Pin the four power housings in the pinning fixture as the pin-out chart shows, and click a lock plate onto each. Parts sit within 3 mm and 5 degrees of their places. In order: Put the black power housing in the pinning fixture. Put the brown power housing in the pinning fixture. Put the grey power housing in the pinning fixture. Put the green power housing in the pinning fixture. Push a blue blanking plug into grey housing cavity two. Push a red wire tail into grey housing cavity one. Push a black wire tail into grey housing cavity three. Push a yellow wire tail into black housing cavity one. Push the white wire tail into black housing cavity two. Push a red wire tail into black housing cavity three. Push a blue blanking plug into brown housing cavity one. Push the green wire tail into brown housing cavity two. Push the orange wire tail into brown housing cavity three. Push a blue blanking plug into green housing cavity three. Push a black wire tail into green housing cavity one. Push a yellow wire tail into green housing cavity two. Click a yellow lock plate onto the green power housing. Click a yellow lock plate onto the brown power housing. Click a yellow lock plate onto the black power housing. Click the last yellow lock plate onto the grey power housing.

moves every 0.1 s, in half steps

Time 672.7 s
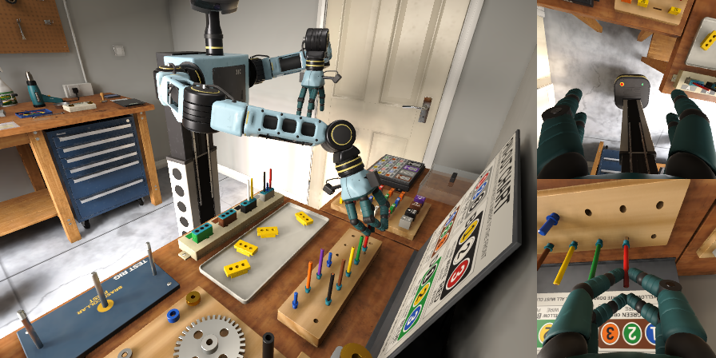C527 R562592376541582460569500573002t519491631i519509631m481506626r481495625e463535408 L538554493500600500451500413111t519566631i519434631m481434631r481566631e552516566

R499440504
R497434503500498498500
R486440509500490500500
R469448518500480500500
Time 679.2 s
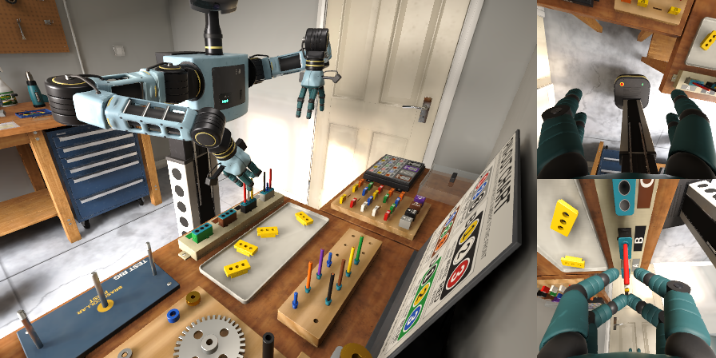C527 R487588424534582546423497563017t519483631i519517631m481505624r481495624e393531407 L538554493500600500451500413111t519566631i519434631m481434631r481566631e552516566

hold
R486498489
R475496476
R470496471
R473498475
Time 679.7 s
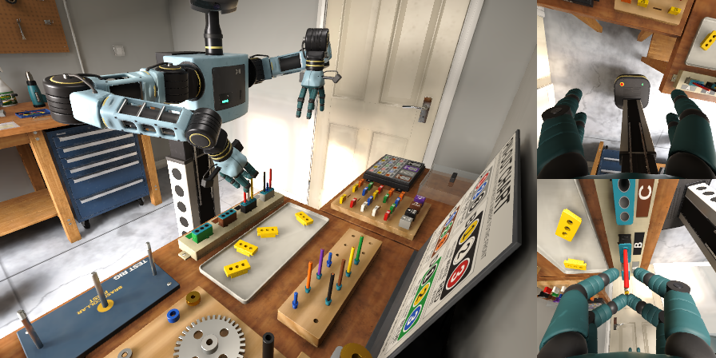C527 R484588421535582546423497563017t519483631i519517631m481505624r481495624e391531409 L538554493500600500451500413111t519566631i519434631m481434631r481566631e552516566

R483504486
R491510494
R496516499
R500522502
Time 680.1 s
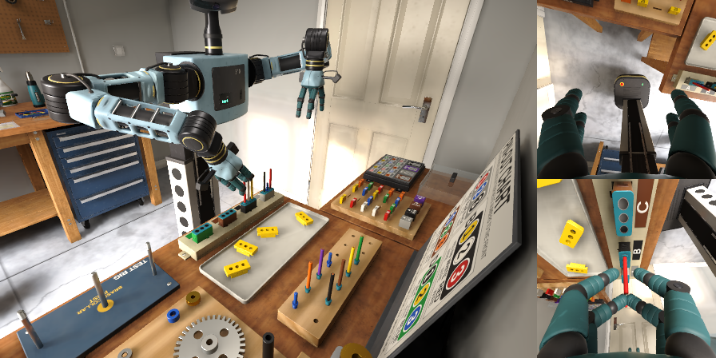C527 R482589419535582546423497563017t519483631i519517631m481505624r481495624e390530410 L538554493500600500451500413111t519566631i519434631m481434631r481566631e552516566

R498522502
R498526502
R498524502
hold
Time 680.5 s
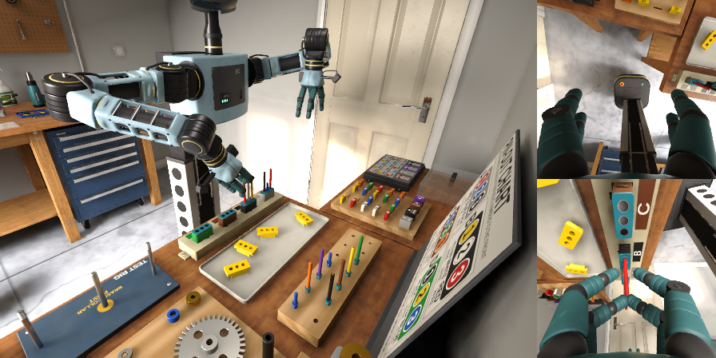C527 R482591419536581546423498563017t519483631i519517631m481505623r481495622e390530409 L538554494500600500451500413111t519566631i519434631m481434631r481566631e552516566

Rr500519486
Rr500520485
hold
Rm500480485
R498514498t500498500i500502500m500504505r500497505
R508488492499508504500m500518511r500485510
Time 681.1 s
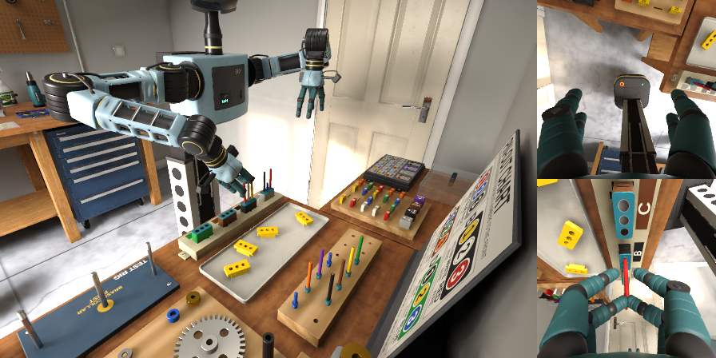C527 R483591419536581546423498563018t519483631i519517631m481506622r481495621e390531409 L538554494500600500451500413111t519566631i519434631m481434631r481566631e552516566

R521462480497518505500r500483511
R553450456492542507500m500516508r500482510
R580448434490564510500m500505502r500492503
R600462418489582512500m500499499r500499500
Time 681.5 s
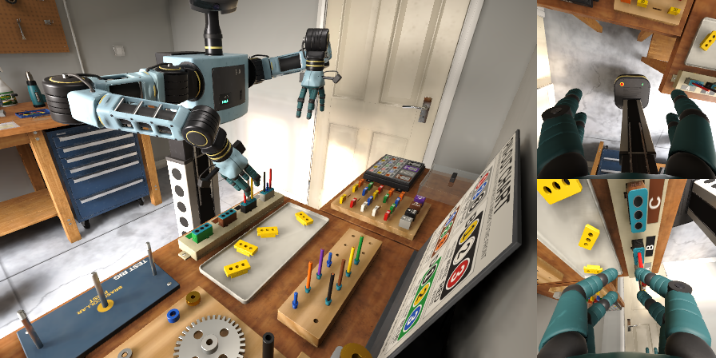C527 R489586413539584538435497576021t519481631i519519631m481523633r481479632e392530408 L538554492500600501451500413111t519566631i519434631m481434631r481566631e552516566

R613474408489592512500m500496498r500502499
R616482401491596512500
R619486397493598515500m500498500r500502500
R620486396495598515500e629500465 Le500500500
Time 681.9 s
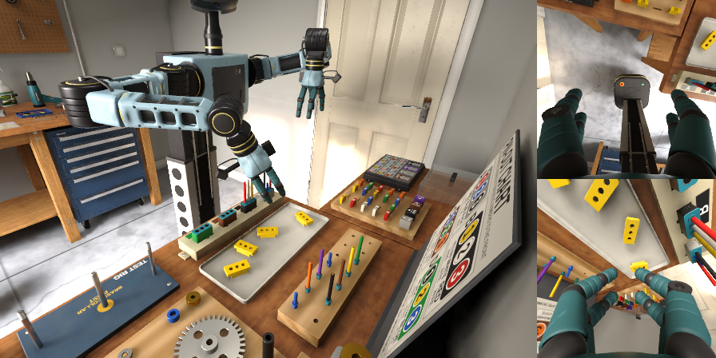C527 R506583397545589513478497598021t519481631i519519631m481520631r481480631e406532401 L538554493500600500451500413111t519566631i519434631m481434631r481566631e552516566

R618486395497598516500m500499500e641494472
R616484395497598516500
R614484394498596516500
R609490397500594516500
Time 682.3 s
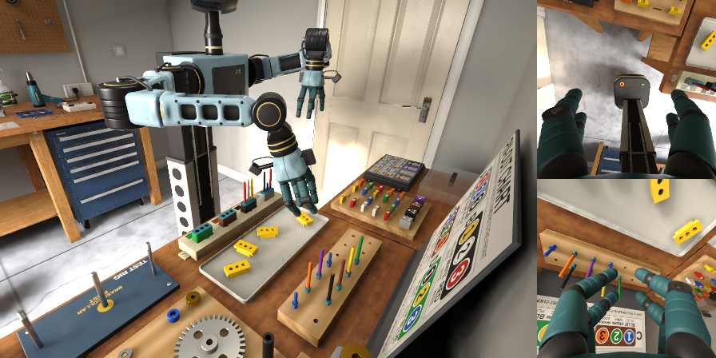C527 R525581379536593491530497595021t519481631i519519631m481519631r481481631e429531398 L538554493500600500451500413111t519566631i519434631m481434631r481566631e552516566

R601498406501588515500
R575522429502570511500
R549540456499548506500
R523540479
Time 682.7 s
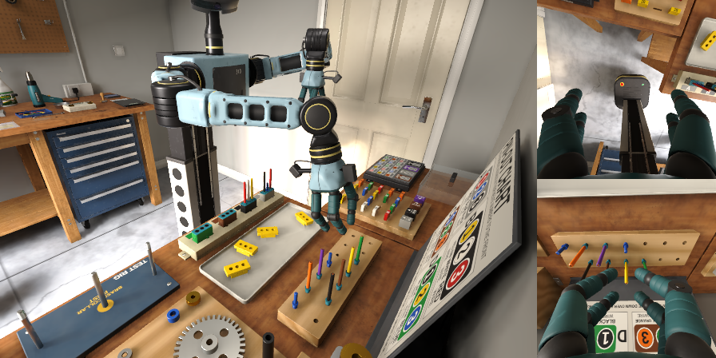C527 R538583366524595481565499576021t519481631i519519631m481519631r481481631e452531402 L539554493500600500451500413111t519566631i519434631m481434631r481566631e552516566

hold
R500510498498504500500
hold
hold
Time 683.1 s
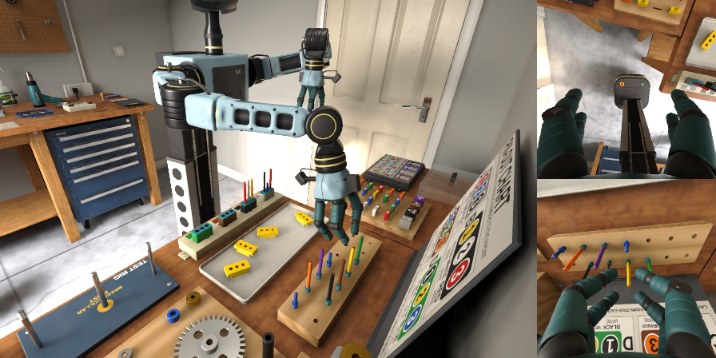C527 R539587365522595479569500573021t519481631i519519631m481519631r481481631e455532403 L538554493500600500451500413111t519566631i519434631m481434631r481566631e552516566

hold
R497516503
R497536505
R497566505
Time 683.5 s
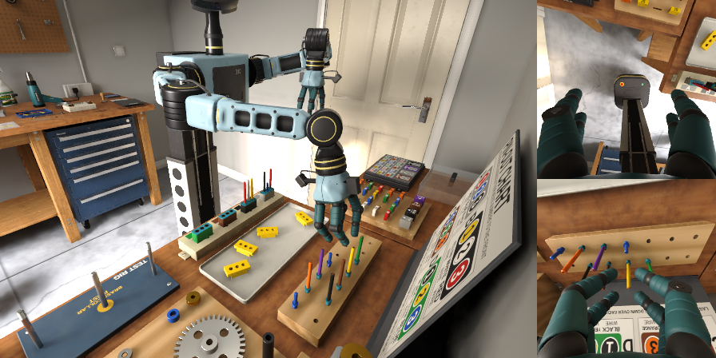C527 R539589365522595479569500573021t519481631i519519631m481519631r481481631e455533403 L538554493500600500451500413111t519566631i519434631m481434631r481566631e552516566

R497584505
R497586503
R497572503
R499546504
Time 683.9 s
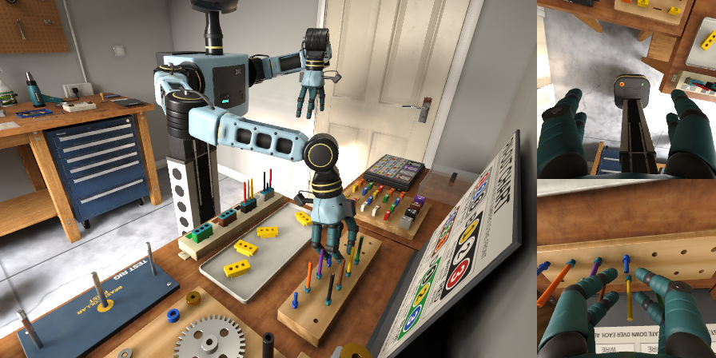C527 R539602365522595479569500573021t519481631i519519631m481519631r481481631e456538404 L538554493500600500451500413111t519566631i519434631m481434631r481566631e552516566

hold
hold
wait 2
R498498502
hold
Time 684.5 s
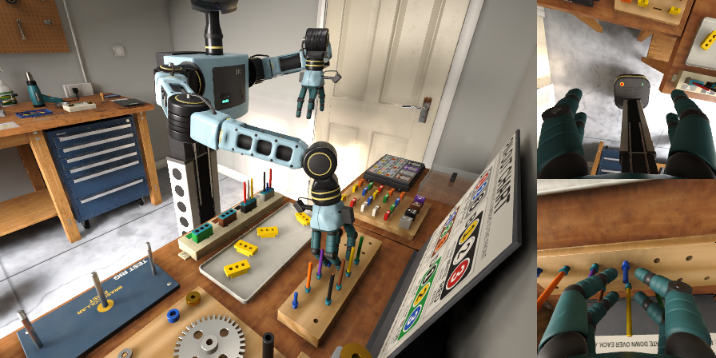C527 R539605365522595479569500573021t519481631i519519631m481519631r481481631e456539405 L538554493500600500451500413111t519566631i519434631m481434631r481566631e552516566

Rt500511500i500489500m500483496r500517495
Rm500475489r500525489
Ri500491500m500476488r500524488
Rm500483489r500517489
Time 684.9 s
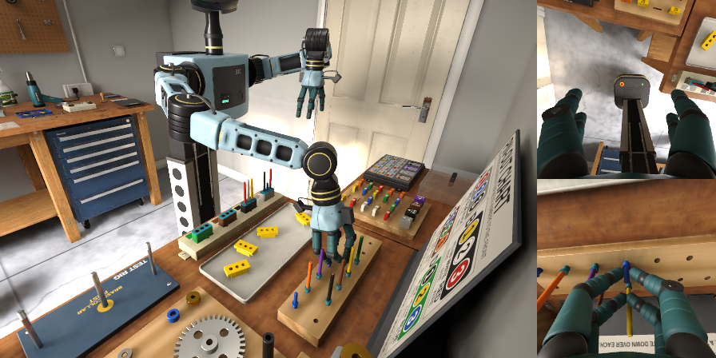C527 R539605365522595479569500573004t519490631i519511632m481505627r481495627e456539405 L538554493500600500451500413111t519566631i519434631m481434631r481566631e552516566

Rt500503500i500495499m500484489r500516489
Rt500505499i500493498m500483488r500516488
Rt500506499i500490497
Rt500507498i500489496m500483488r500517488
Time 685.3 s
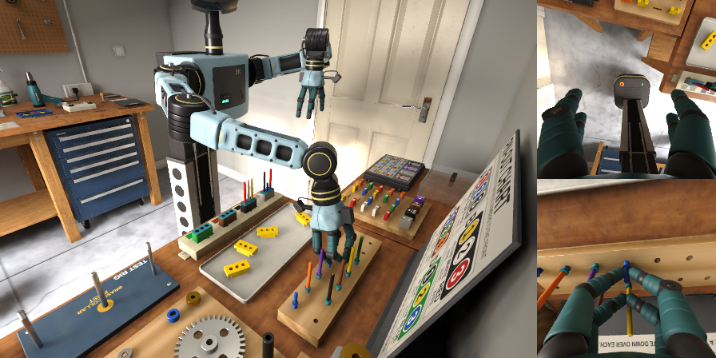C527 R539605365522595479569500573003t519491632i519510632m481505626r481495626e456539405 L538554493500600500451500413111t519566631i519434631m481434631r481566631e552516566

Rt500507497i500487494r500518487
Rt500507496i500486493m500483488
hold
hold
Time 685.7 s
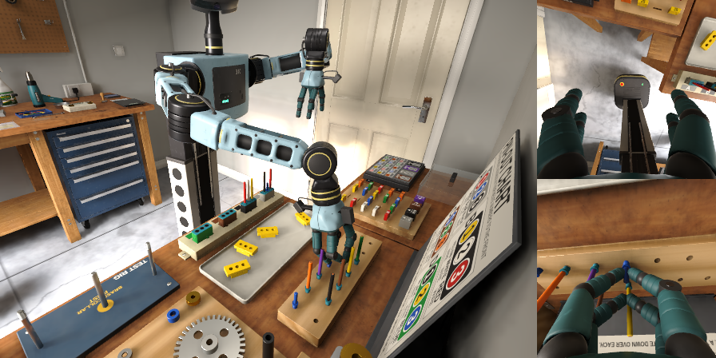C527 R539605365522595479569500573002t519491631i519509632m481505625r481495625e456539405 L538554493500600500451500413111t519566631i519434631m481434631r481566631e552516566

hold
hold
hold
R497498503
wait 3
R497486503
R497474503
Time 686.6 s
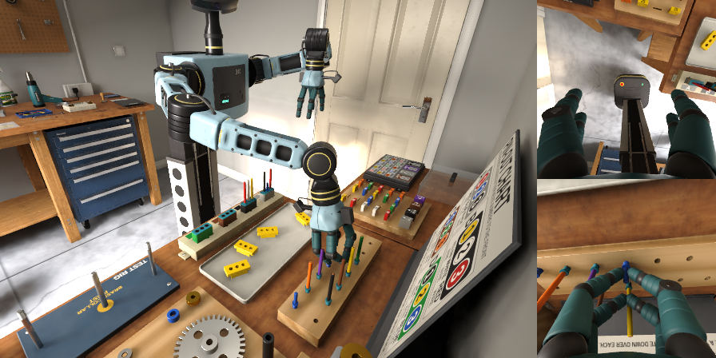C527 R539604365522595479569500573002t519491631i519509631m481505625r481495625e456539404 L538554493500600500451500413111t519566631i519434631m481434631r481566631e552516566

R497460503
R499450504
R499440504
R497434505
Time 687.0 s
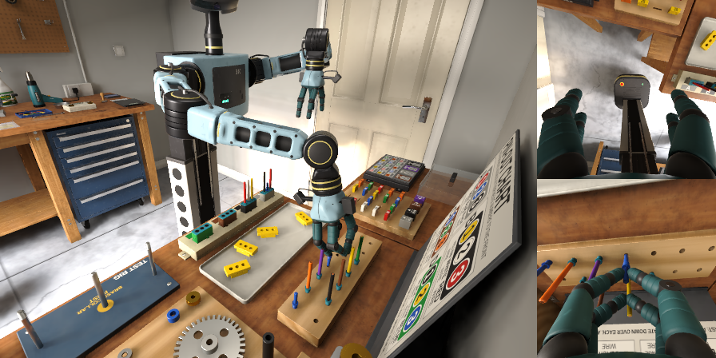C527 R539598365523595479569500573002t519491631i519509631m481505625r481495625e455536404 L538554493500600500451500413111t519566631i519434631m481434631r481566631e552516566

R490430510
R475432519500498500500
R442446540500492500500e428472474
R410464564500482500500
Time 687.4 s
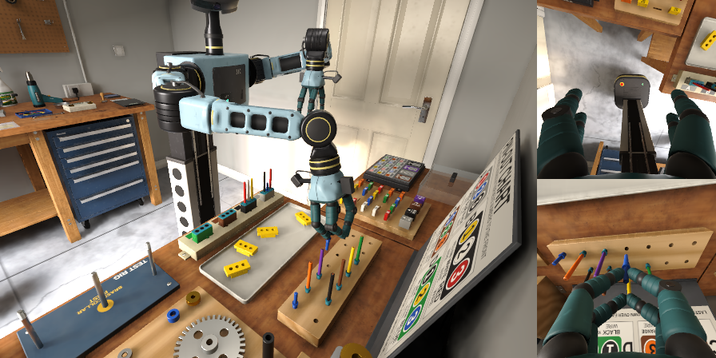C527 R536588367523595479568500573002t519491631i519509631m481505625r481495625e449532402 L538554493500600500451500413111t519566631i519434631m481434631r481566631e552516566

R392482578500456500500
R389492584502430500500
R398498582502408502500
R409500578502400502500
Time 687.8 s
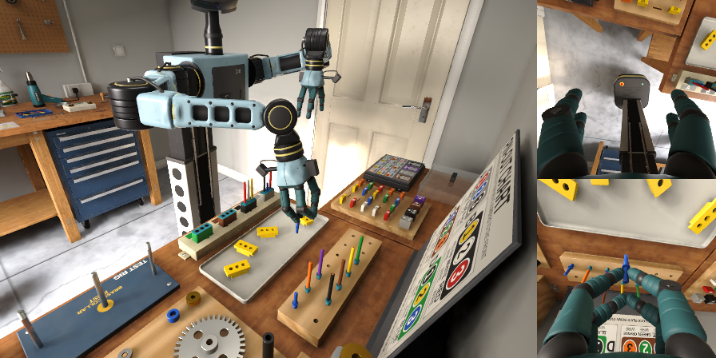C527 R520585379529595486544500590002t519491631i519509631m481505625r481495625e428531398 L538554493500600500451500413111t519566631i519434631m481434631r481566631e552516566

R414500575502396502500
R416500573502394502500
R414500571502394500500
R413500571502394500500
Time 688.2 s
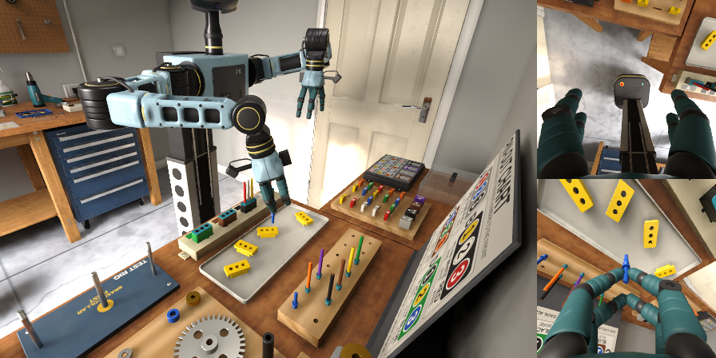C527 R507585391531595503489501599002t519491631i519509631m481505625r481495625e414531399 L538554493500600500451500413111t519566631i519434631m481434631r481566631e552516566

R409500570502394500500
R408500572502396500500
R400502580502406500500
R396506590502422500500
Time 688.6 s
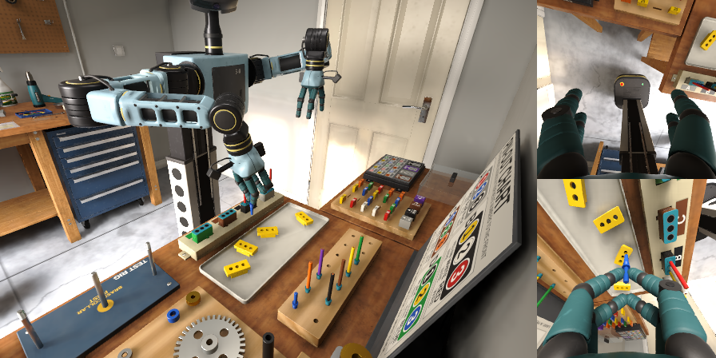C527 R493586402525595518439501579002t519491631i519509631m481505625r481495625e403531403 L538554493500600500451500413111t519566631i519434631m481434631r481566631e552516566

R405516585502448502500
R424524573e442500528
R452522549e465502519
Re482504508
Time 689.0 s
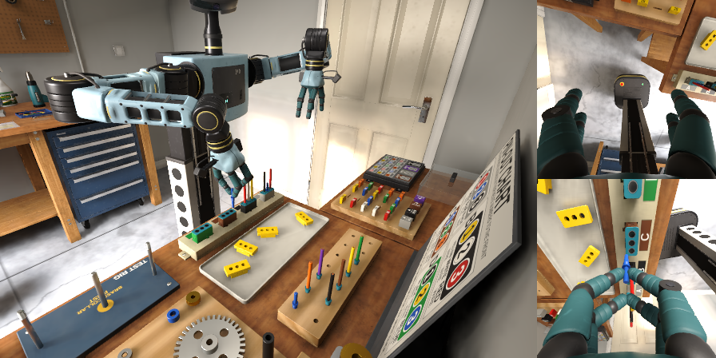C527 R480588413520595523423500564002t519491631i519509631m481505625r481495625e393530408 L538554493500600500451500413111t519566631i519434631m481434631r481566631e552516566

hold
hold
hold
hold
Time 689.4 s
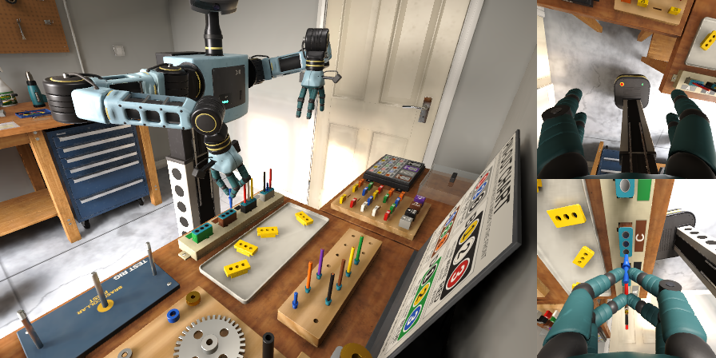C527 R479589414519595524423499564002t519491631i519509631m481505625r481495625e392531408 L538554493500600501451500413111t519566631i519434631m481434631r481566631e552516566

R499506504498500498500
R499512504497500497500
R499512504
hold
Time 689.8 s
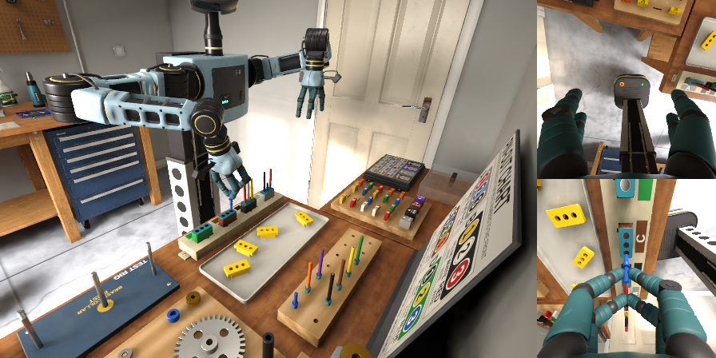C527 R479591414520595523423501564002t519491631i519509631m481505625r481495625e392531408 L538554493500600500451500413111t519566631i519434631m481434631r481566631e552516566

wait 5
R500500502
hold
hold
R500522502
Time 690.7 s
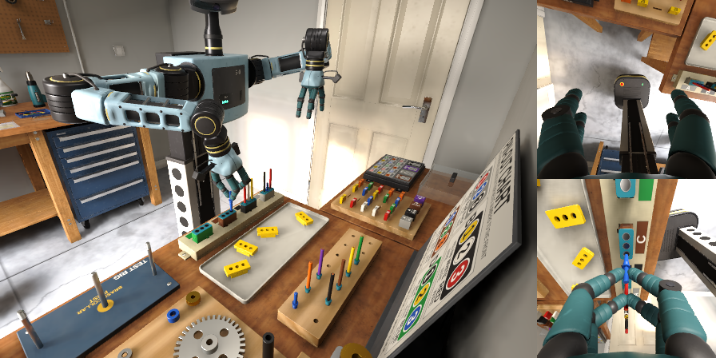C527 R479591414520595523423501564002t519491631i519509631m481505625r481495625e392531408 L538554493500600500451500413111t519566631i519434631m481434631r481566631e552516566

R500542502498500500500
R500544502
hold
hold
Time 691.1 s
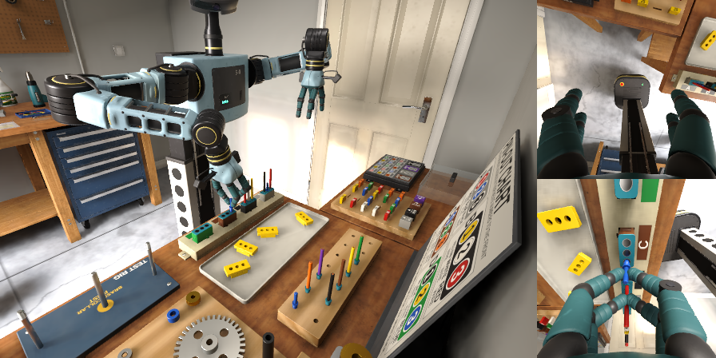C527 R479597414520595522423502563002t519491631i519508631m481505625r481495625e392531408 L538554493500600500451500413111t519566631i519434631m481434631r481566631e552516566

hold
Rt500502500i500499500m500482487r500518487
Rt500503499
Rt500494500i500507500
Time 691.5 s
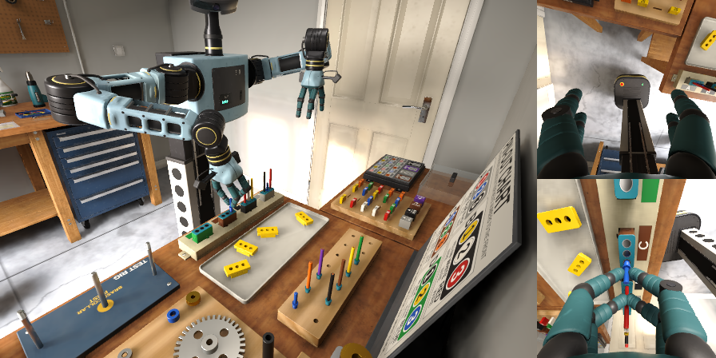C527 R479597414520595522423502564004t519491631i519510632m481505625r481495625e392531408 L538554493500600500451500413111t519566631i519434631m481434631r481566631e552516566

Rt500488499i500512499m500482487r500518487
Rt500482498i500511497
Rt500493500i500506499m500482487r500518487
Rt500502500i500499500
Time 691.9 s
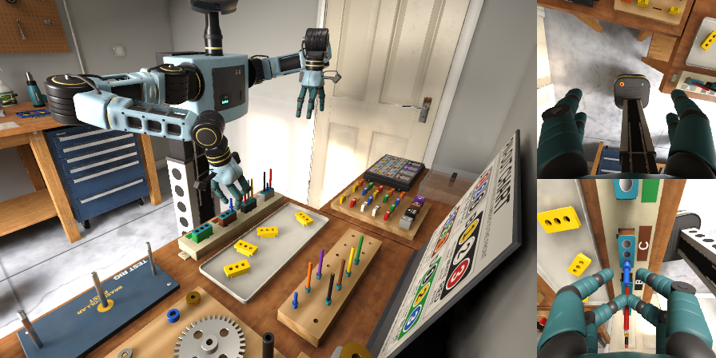C527 R479598414520595522423502564028t519477631i519520630m481505625r481495624e392531408 L538554493500600500451500413111t519566631i519434631m481434631r481566631e552516566

Rt500507501i500497501m500482487r500518487
Ri500497501
Rm500481486
hold
Rr500518487
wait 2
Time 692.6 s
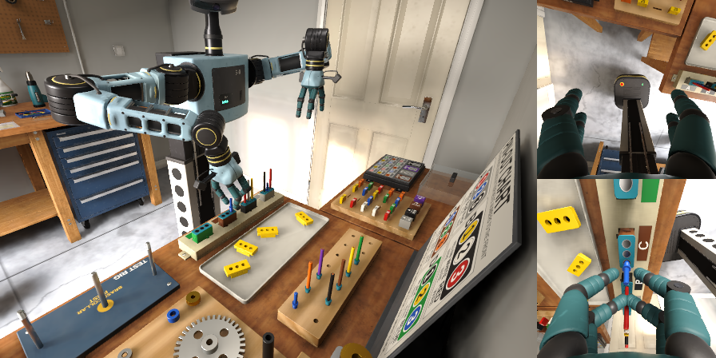C527 R479598414520595522423502564018t519483631i519517631m481505624r481495624e392531408 L538554493500600500451500413111t519566631i519434631m481434631r481566631e552516566

R496486499
R492474492m500482487
R480474479
R472484469
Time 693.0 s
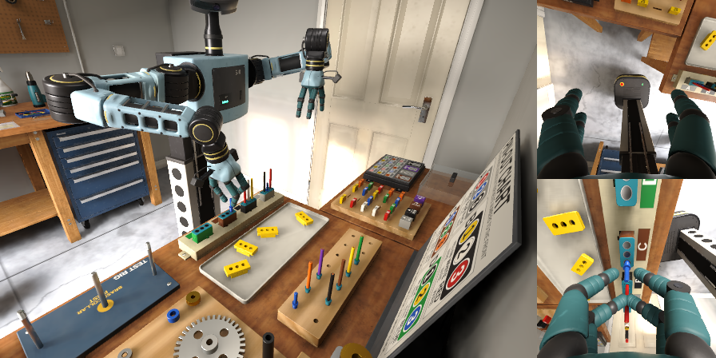C527 R477595412521595522423502564018t519483631i519517631m481505624r481495624e391530409 L538554493500600500451500413111t519566631i519434631m481434631r481566631e552516566

R468494468r500518487
R474500472e483504511 Le500498498
R482504482
R492508492
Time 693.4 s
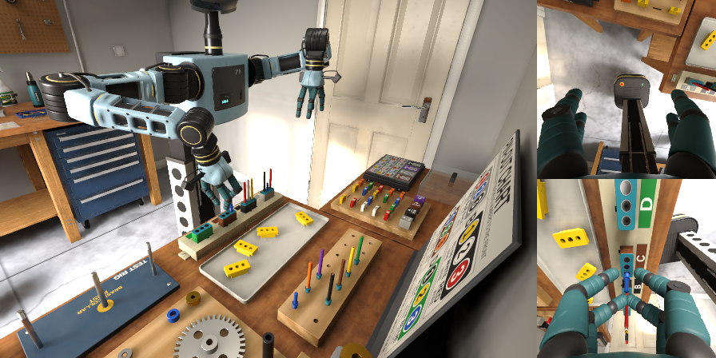C527 R473595408521595522423502564018t519483631i519517631m481505624r481495624e388530411 L538554493500600500451500413111t519566631i519434631m481434631r481566631e552516566

R496514499
R500516502
R499518504
R499520504
